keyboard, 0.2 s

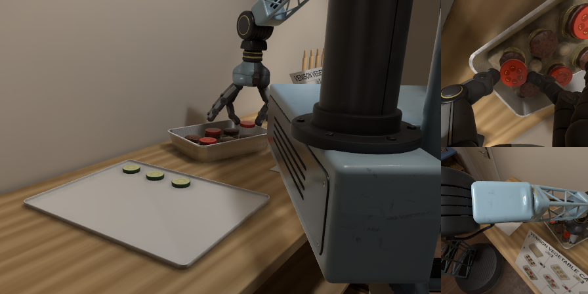R 89 302 1234, -4 100 0, -100 -4 -2, 44, tips 0 -36 176, 30 114 165, 0 31 178, -30 114 166. Camera 398, 1 31 95, 100 -2 0

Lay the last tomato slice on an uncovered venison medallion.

> x15
